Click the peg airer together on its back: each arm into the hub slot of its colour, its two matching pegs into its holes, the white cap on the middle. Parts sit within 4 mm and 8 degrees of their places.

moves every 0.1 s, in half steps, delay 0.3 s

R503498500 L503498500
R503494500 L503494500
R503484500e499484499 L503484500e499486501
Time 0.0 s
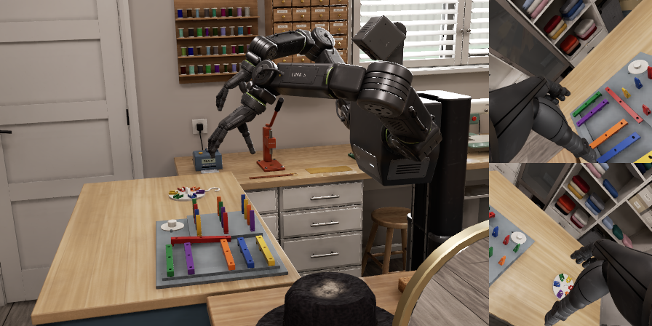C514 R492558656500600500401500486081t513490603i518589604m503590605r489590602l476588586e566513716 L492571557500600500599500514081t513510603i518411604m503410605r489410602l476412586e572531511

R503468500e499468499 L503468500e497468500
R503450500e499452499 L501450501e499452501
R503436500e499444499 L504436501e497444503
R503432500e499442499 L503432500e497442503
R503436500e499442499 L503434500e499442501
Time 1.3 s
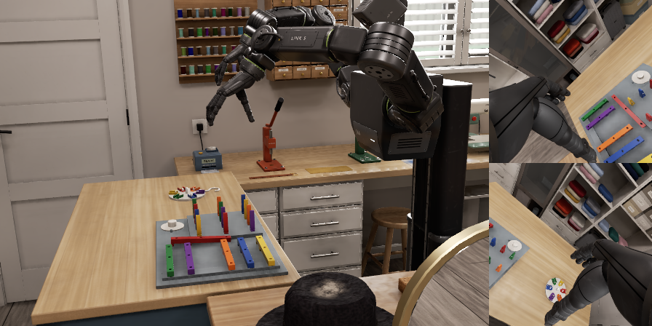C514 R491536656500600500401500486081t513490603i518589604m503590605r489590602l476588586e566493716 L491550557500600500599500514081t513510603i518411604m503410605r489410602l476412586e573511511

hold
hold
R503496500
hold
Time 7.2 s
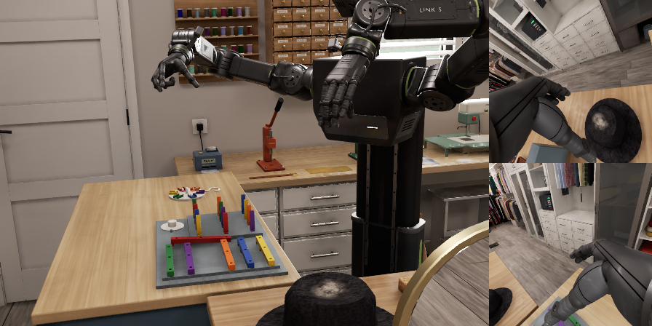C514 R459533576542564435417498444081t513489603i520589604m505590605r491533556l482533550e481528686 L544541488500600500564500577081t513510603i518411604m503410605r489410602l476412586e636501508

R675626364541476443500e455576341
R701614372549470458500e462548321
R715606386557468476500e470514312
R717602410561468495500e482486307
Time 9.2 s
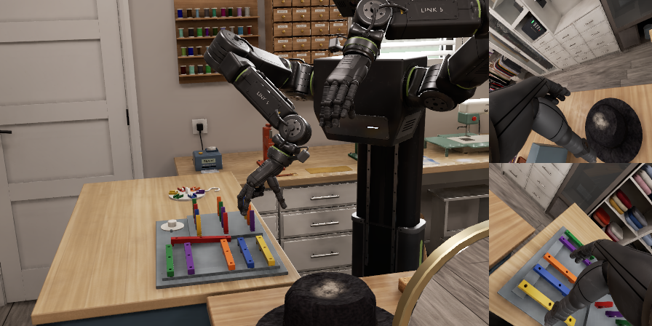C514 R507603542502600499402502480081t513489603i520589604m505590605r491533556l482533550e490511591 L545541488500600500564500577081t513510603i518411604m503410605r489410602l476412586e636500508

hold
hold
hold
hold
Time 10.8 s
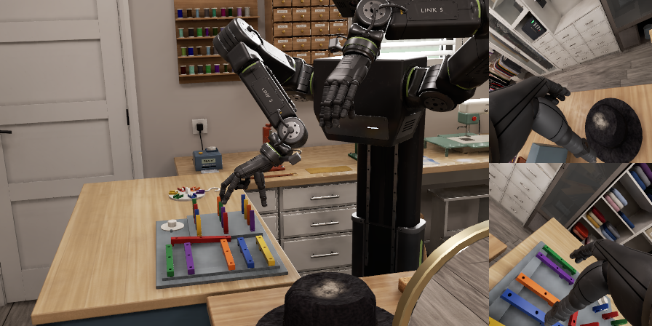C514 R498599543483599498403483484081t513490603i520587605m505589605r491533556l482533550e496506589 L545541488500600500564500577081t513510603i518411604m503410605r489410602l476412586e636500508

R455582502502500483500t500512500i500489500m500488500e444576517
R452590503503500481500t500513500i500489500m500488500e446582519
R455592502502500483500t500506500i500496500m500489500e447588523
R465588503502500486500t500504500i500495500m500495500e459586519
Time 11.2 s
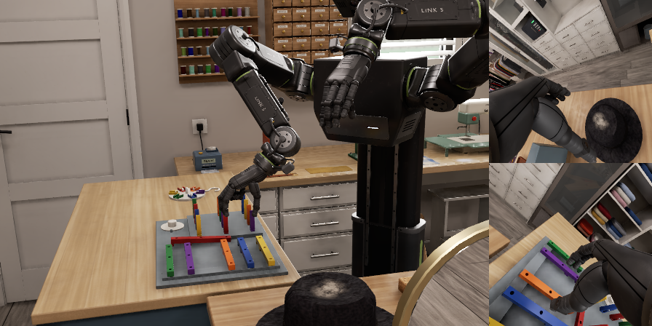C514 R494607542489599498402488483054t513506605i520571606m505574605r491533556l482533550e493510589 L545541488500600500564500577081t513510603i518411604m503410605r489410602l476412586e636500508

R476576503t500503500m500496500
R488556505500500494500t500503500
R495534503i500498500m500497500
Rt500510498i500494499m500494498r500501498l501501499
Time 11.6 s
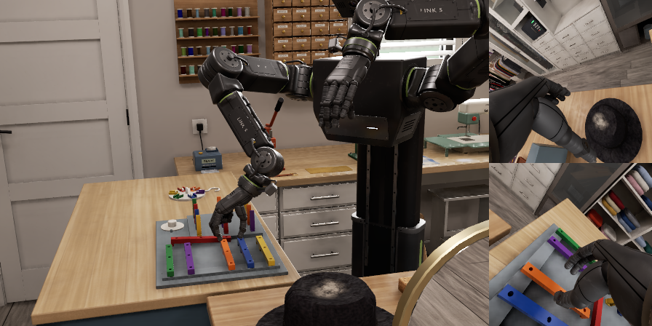C514 R487623542499600500401499483035t513515605i520562606m505562605r491533556l482533550e484527593 L544541488500600500564500577081t513510603i518411604m503410605r489410602l476412586e636501508

R500506503t500501500i501500500m500500499r500501500l501500500
Ri500501500m500502500
R500500503r500500501
hold
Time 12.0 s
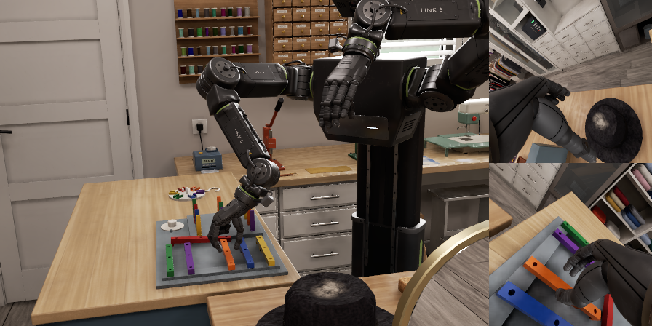C514 R487628543500600500401500483023t513522604i520558605m505557604r491534555l482533549e483530593 L545541488500600500564500577081t513510603i518411604m503410605r489410602l476412586e636500508

hold
R501508501
R501518501e496526502
R503524503e493534505
R502526504e493538505
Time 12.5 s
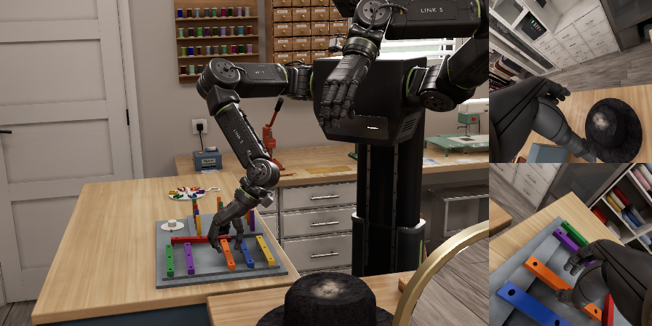C514 R487628543500600500401500483030t513518605i520560605m505561605r492534556l482533550e483531593 L545541488500600500564500577081t513510603i518411604m503410605r489410602l476412586e636501508

R500522503e496532502
R500518503
hold
hold
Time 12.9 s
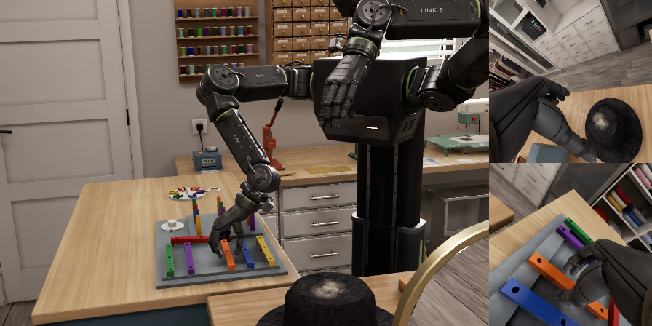C514 R487632543500600500401500483030t513518605i520560605m505561605r492534556l482533550e482536594 L545541488500600500564500577081t513510603i518411604m503410605r489410602l476412586e636500508

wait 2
Rt501510500i499496500m498495501
hold
Rt501510500i499496500
Rt500506500i499496500m499495500
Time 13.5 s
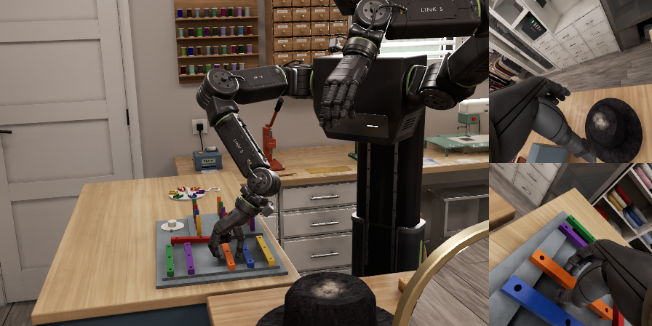C514 R487633543500600500401500483030t513518605i520560605m505561605r492534556l482533550e482537594 L545541488500600500564500577081t513510603i518411604m503410605r489410602l476412586e636500508

Ri500496500m500494500
Rt500503499i500496500
Rt500506499i500496500m500494499
Rt500509498i500496500m500493498
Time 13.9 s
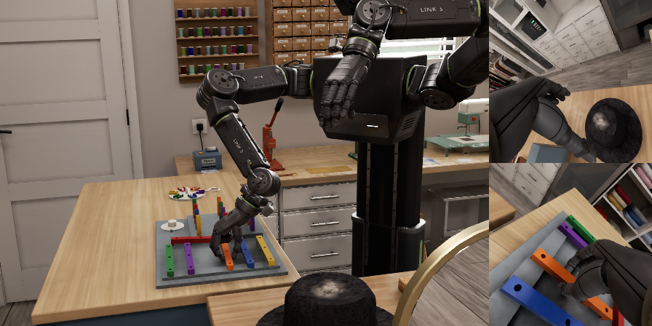C514 R487633543500600500401500483014t514528605i518555606m503555606r492534556l482533550e482537594 L545541488500600500564500577081t513510603i518411604m503410605r489410602l476412586e636500508

Rt500512497i499496500
Ri499496500
Rt499512496
Ri499494499
hold
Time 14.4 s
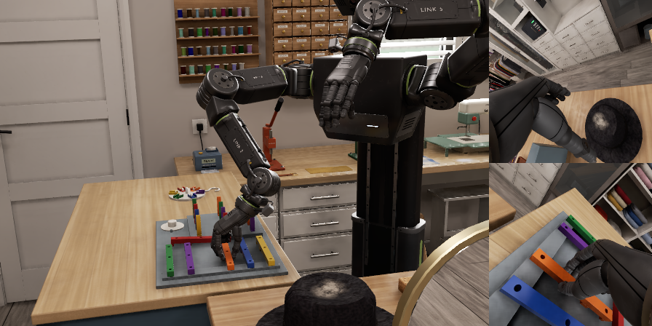C514 R487633543500600500401500483012t513529605i518553607m503553607r492534556l482533550e482537594 L545541488500600500564500577081t513510603i518411604m503410605r489410602l476412586e636500508

hold
R500492503
R500478503499498499500
R500450503494496492500
R496422504489490482500
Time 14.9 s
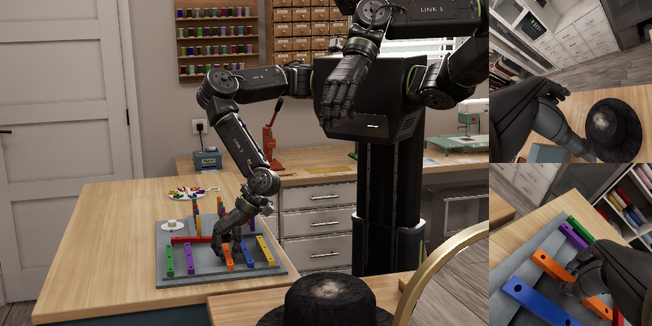C514 R487633542500600500401500483012t513529605i517553607m503553607r492534556l482533550e482537594 L545541488500600500564500577081t513510603i518411604m503410605r489410602l476412586e636500508

R492400509483484466500e440450602
R485386514478480456500e427466644
R470380527476484457500e434474658
R454384542481494467500
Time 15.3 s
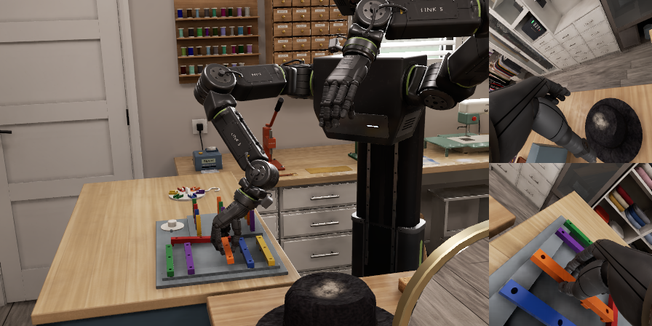C514 R487628542503600497402503481012t513529605i517553607m503553607r492534556l482533550e480533597 L545541487500600500564500577081t513510603i518411604m503410605r489410602l476412586e636500508

R437406564487506478500
R428432580494516486500
R422462599498522490500e485512634
R420482611501524493500
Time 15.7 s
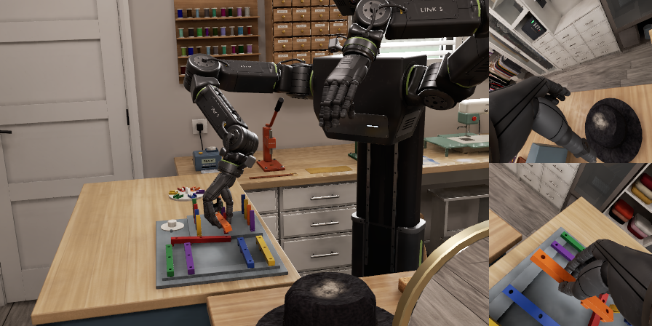C514 R483607547526595486407522472012t513529605i517553607m503553607r492534556l482533550e468526626 L544541488500600500564500577081t513510603i518411604m503410605r489410602l476412586e636500508

R419494623501526496500
R422498632503526497500
R427500639503526500500
R436500644503526500500
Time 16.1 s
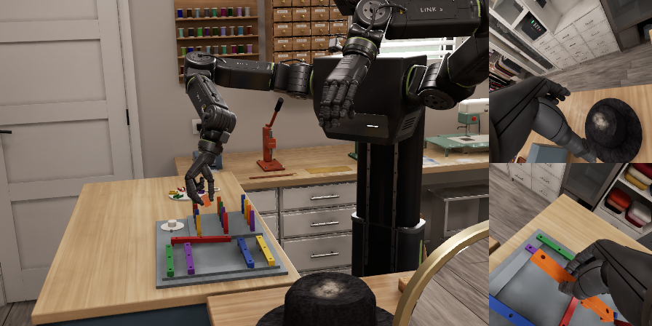C514 R471601561530593481405527482012t513529605i517553607m503553607r492534556l482533550e467528648 L545541488500600500564500577081t513510603i518411604m503410605r489410602l476412586e636500508

R440500651504526501500
R448500657506524503500
R452500664509524502500
R458500669510524504500
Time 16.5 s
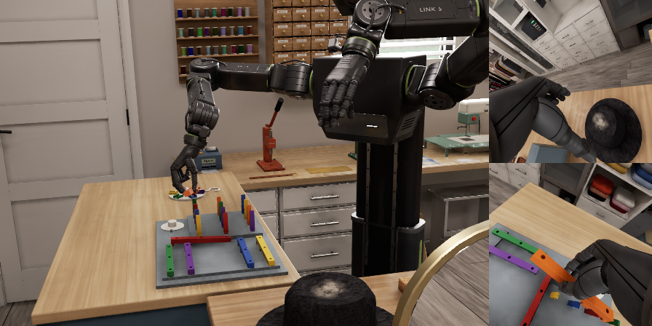C514 R460601580528593478404528494012t513529605i517553607m503553607r492534556l482533550e470532665 L544541488500600500564500577081t513510603i518411604m503410605r489410602l476412586e636500508

R464500675510524507500e597540617
R471500679512524508500e603522606
R479500685513524509500e609494597
R485496688513524509500e611472586
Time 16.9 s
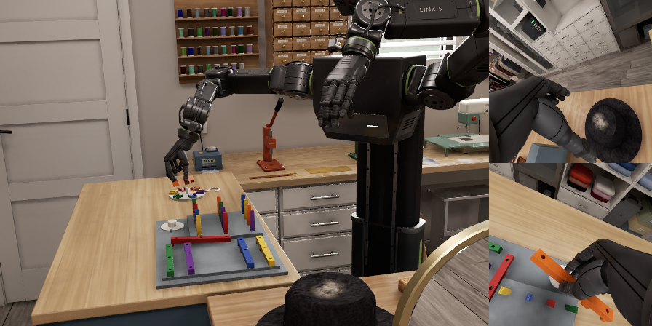C514 R452601606525594477404527508012t513529605i517553607m503553607r492534556l482533550e482540687 L544541488500600500564500577081t513510603i518411604m503410605r489410602l476412586e636500508

R492496689516522509500
R498494691518522510500
R506496691519520512500
R515498690519520512500e622482547
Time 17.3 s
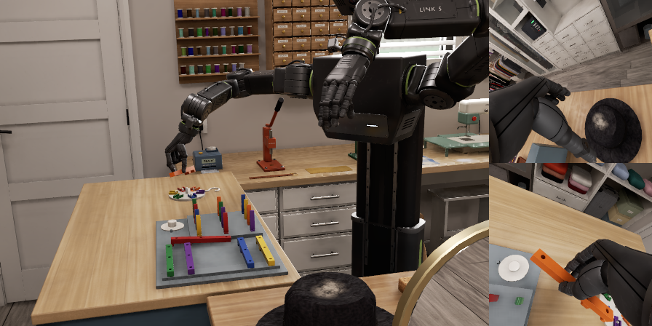C514 R447601638517596480405522523012t513529605i517553607m503553607r492534556l482533550e504541707 L544541488500600500564500577081t513510603i518411604m503410605r489410602l476412586e636500508

R522504689520520510500e620486537
R529512687522520512500
R537532678523518510500
R539552666523516510500e567460509
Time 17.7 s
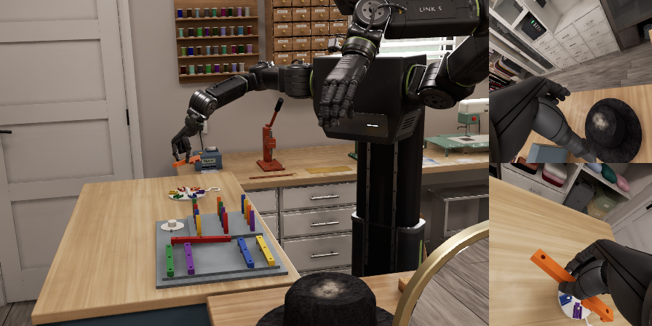C514 R448601669510599488408514536012t513529605i517553607m503553607r492534556l482533550e524537715 L544541488500600500564500577081t513510603i518411604m503410605r489410602l476412586e636500508

R539572637519512509500e528450501
R531584606516510506500e488456495
R522592565512506505500e471482496
R513594536e467518498
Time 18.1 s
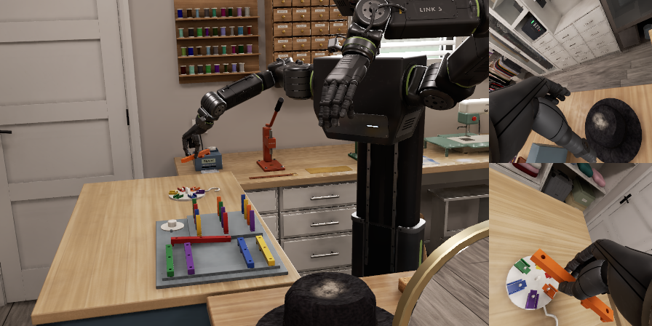C514 R453607697504600499411504546012t513529605i517553607m503553607r492534556l482533550e536533717 L544541488500600500564500577081t513510603i518411604m503410605r489410602l476412586e636500508

R508588515504502501500
R504576504
R503554500
R503534500
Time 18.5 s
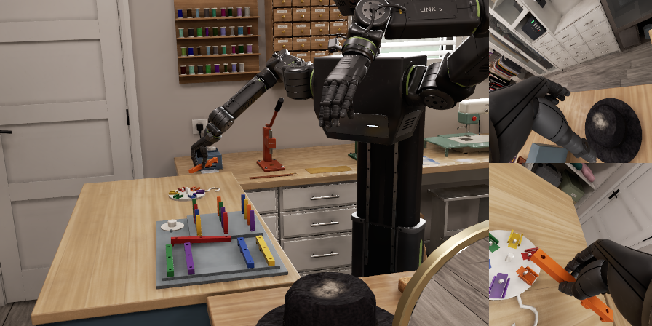C514 R456621708501600505413499549012t513529605i517553607m503553607r492534556l482533550e532533717 L544541488500600500564500577081t513510603i518411604m503410605r489410602l476412586e636499508

hold
hold
hold
hold
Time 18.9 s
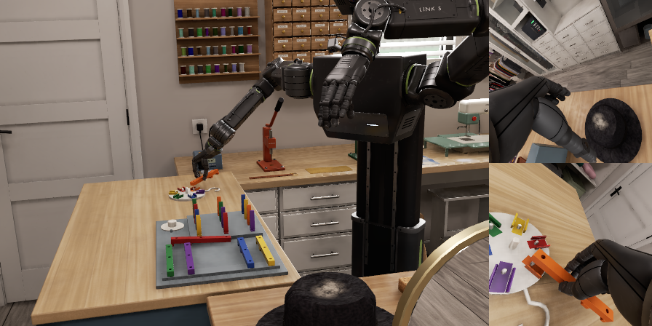C514 R456630708501600505413499549012t513529605i517553607m503553607r492534556l482533550e530538717 L544541488500600500564500577081t513510603i518411604m503410605r489410602l476412586e636499508

hold
R503498500
R503498497
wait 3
R503498500
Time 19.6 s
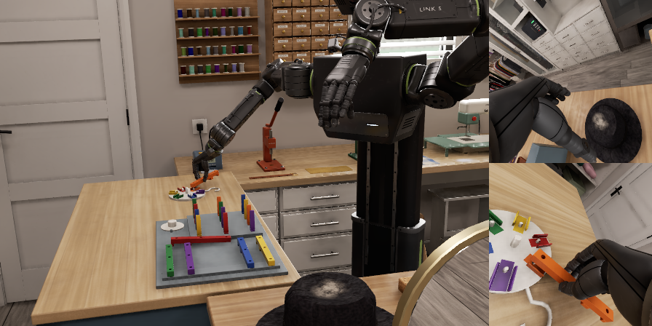C514 R456631708501600505413499549012t513529605i517553607m503553607r492534556l482533550e530538717 L544541488500600500564500577081t513510603i518411604m503410605r489410602l476412586e636499508

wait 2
R501504501496500510500e511504502
R501508501492498517500e519510503
R501516501492498517500
R503518500
R503518500
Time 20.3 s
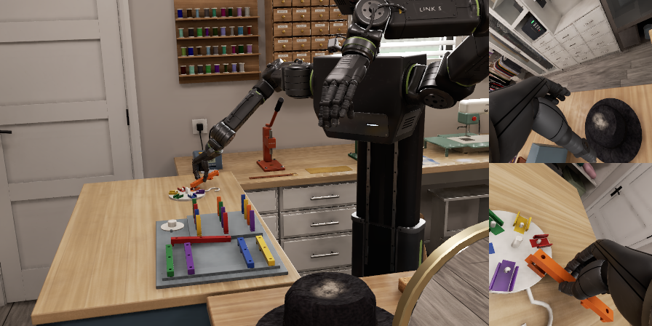C514 R456631708500600505413498549012t513529605i517553607m503553607r492534556l482533550e530539717 L544541488500600500564500577081t513510603i518411604m503410605r489410602l476412586e636499508

R503516500499500501500
R503510500
hold
hold
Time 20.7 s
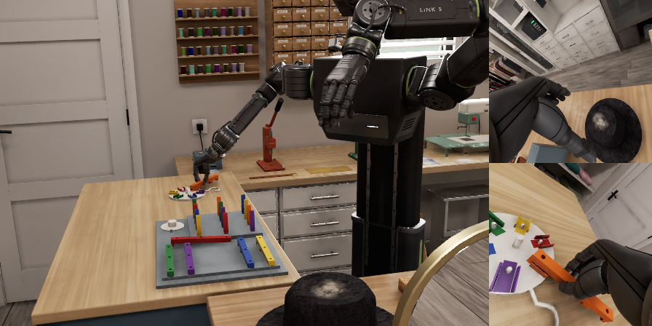C514 R456634708493600502413493548012t513529605i517553607m503553607r492534556l482533550e532542717 L544541488500600500564500577081t513510603i518411604m503410605r489410602l476412586e635500508

hold
R501500501t499502499i500495499m500495498
Rt500501500i500498500m500498500
Rt500500499i500501500m500501500
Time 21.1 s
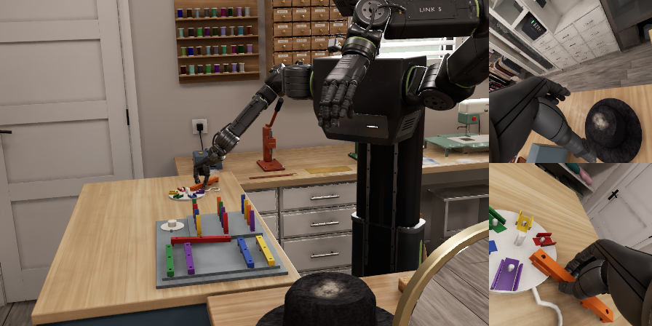C514 R456635708493600501413493549012t513529605i517554607m503553607r492534556l482533550e532543717 L544541488500600500564500577081t513510603i518411604m503410605r489410602l476412586e636500508

R503494500t500500499i500502500m500502500
R501484496499502499500t500499500i499503500m500503500
R499474489498502496500t500498500i499503500m500503500
R497474470498504493500t500495500i499506499m500505499
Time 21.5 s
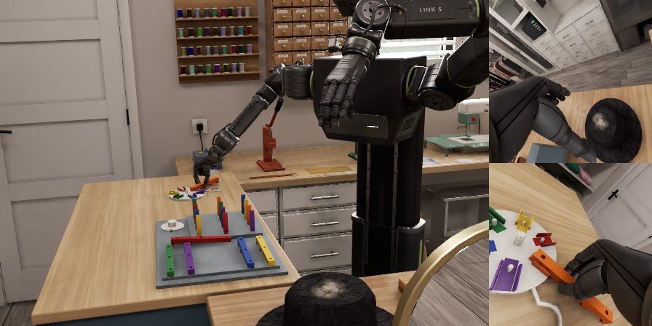C514 R456635708493600501413493549014t513527605i517554607m502553607r492534556l482533550e532543717 L544541488500600500564500577081t513510603i518411604m503410605r489410602l476412586e636500508

R495478455498504490500t500493500i501506499m501506499
R494486444498504490500i502503499m502503499
R493494442498504493500i503500499m502501499
R495504458m502499499
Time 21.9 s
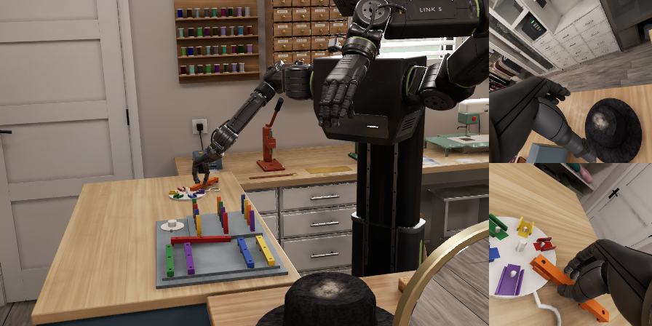C514 R455632704496600501414496550024t513523605i517560607m503559606r492534556l482533550e530539717 L544541488500600500564500577081t513510603i518411604m503410605r489410602l476412586e636500508

R497514476
R502520491499500499500
R504524498
R507526498
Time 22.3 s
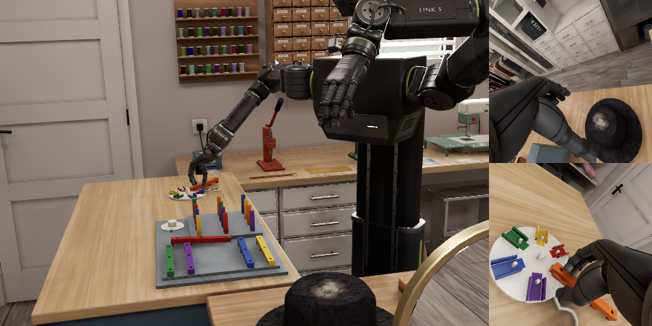C514 R454631697499600500414499552028t513520605i519560606m505560605r492534556l482533550e525539716 L544541488500600500564500577081t513510603i518411604m503410605r489410602l476412586e636500508

R506530500i501500500
Rm500499502
Rm500498503
R503516500
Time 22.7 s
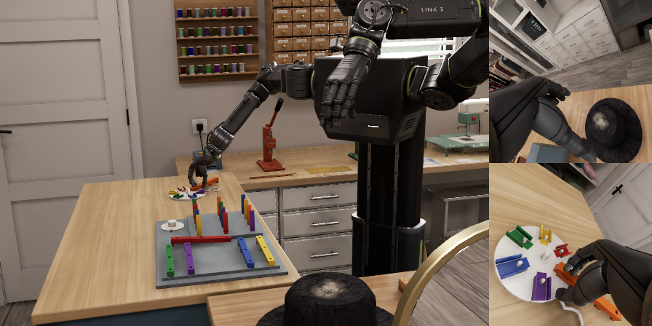C514 R454633696498600500414498552028t513519605i519559605m505561603r492534556l482533550e524541715 L545541488500600500564500577081t513510603i518411604m503410605r489410602l476412586e635500508

R501508501497500495500m500498504
R501506501m500497504
Rm500497504
R503508500m500498504
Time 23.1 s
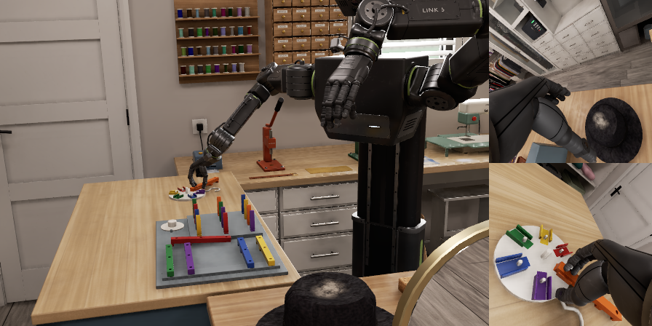C514 R454633697498600501414497552028t513519605i520559605m505561603r492534556l482533550e524541715 L545541488500600500564500577081t513510603i518411604m503410605r489410602l476412586e636500508

Ri501502500
hold
Ri500501500m500499502
R503508500t500499499i499501500m500501501
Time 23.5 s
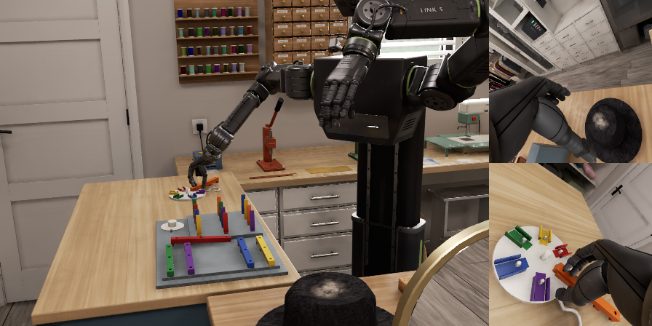C514 R454632697499600501414498552027t513519605i520558605m505559606r492534556l482533550e524541715 L545541488500600500564500577081t513510603i518411604m503410605r489410602l476412586e635500508

R503500500
R503478497497498497500t500499500
R504444490499494499500m500501501
R504412469499484499500
R508390437500468500500m500500498
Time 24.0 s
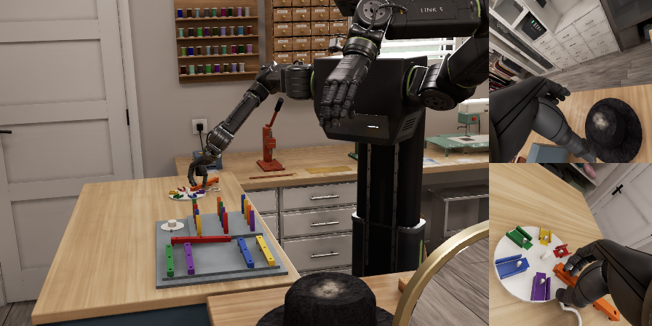C514 R454632696499600501414499552029t512519604i520560605m505560606r492534556l482533550e524540715 L545541488500600500564500577081t513510603i518411604m503410605r489410602l476412586e636500508

R509392400500448500500
R511406365503428500500
R511434341503414500500
R512462325503406500500e444476482
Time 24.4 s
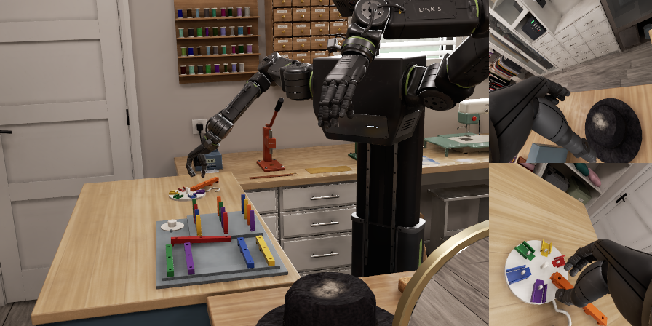C514 R455617689500600500408500539030t512518605i520561605m505560606r492534556l482533550e527530716 L544541488500600500564500577081t513510603i518411604m503410605r489410602l476412586e635500508

R513484318503404500500e422494476
R513494318503402500500e409504470
R514498317501402501500
R514498317501402501500
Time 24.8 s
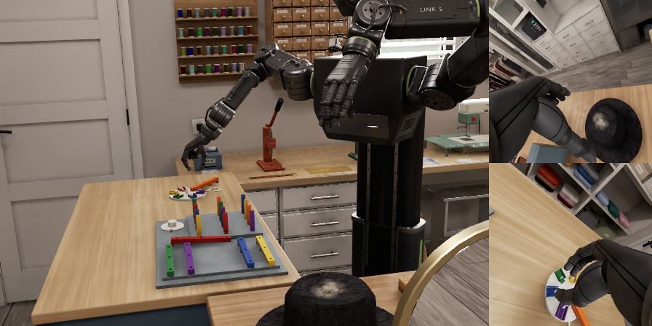C514 R456609663500600502400500493030t512518605i520561605m505560605r492534556l482533550e520524713 L544541488500600500564500577081t513510603i518411604m503410605r489410602l476412586e636500508

R515498315500402503500
R515498315500404503500
R515498315499404501500
R514498317499404501500
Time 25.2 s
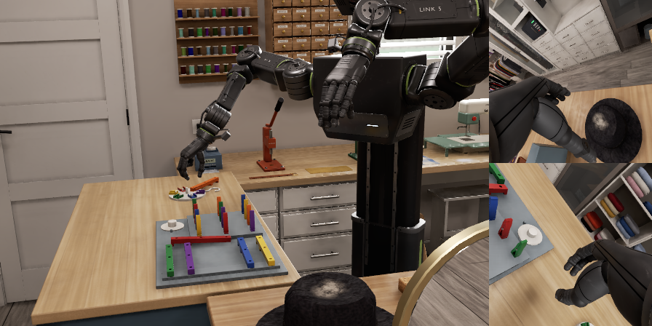C514 R457609634498600504418501443030t512518605i520561605m505560605r492534556l482533550e503526706 L544541488500600500564500577081t513510603i518411604m503410605r489410602l476412586e636500508

R514498317499402501500
R514500317497402503500
R515508325497408503500
R513520339497416503500
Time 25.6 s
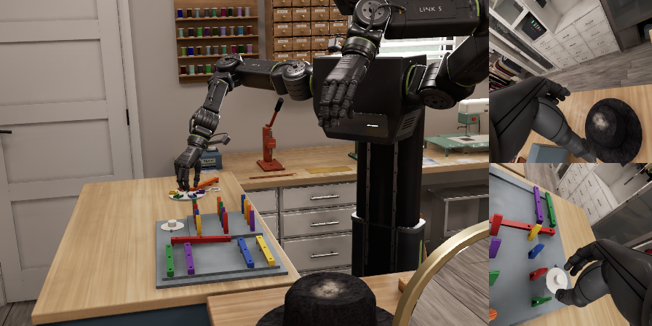C514 R458609609496600503452501413030t512518605i520561605m505560605r492534556l482533550e489531696 L544541488500600500564500577081t513510603i518411604m503410605r489410602l476412586e636500508

R513540369497432503500e450570380
R509562406497450503500e466556400
R508576443497468503500
R504578474
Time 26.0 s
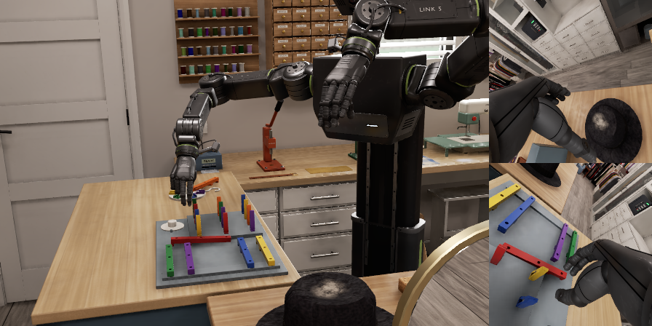C514 R459611582494600501499501400030t512518605i520561605m505560605r492534556l482533550e475545677 L544541488500600500564500577081t513510603i518411604m503410605r489410602l476412586e636500508

R504566490
R501544499
R503526500
hold
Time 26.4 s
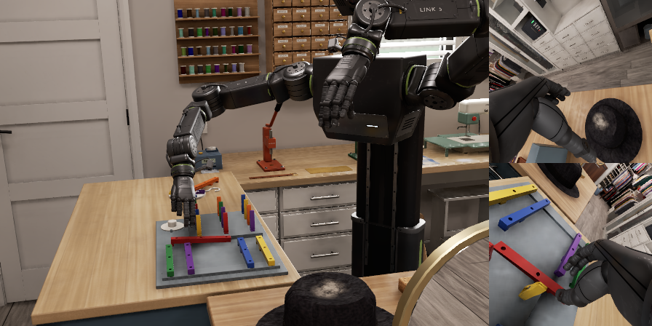C514 R460622572494600499517500401030t512518605i520561605m505560605r492534556l482533550e471553664 L544541488500600500564500577081t513510603i518411604m503410605r489410602l476412586e636500508

hold
hold
hold
R501506501t500504500i500498500m500497500
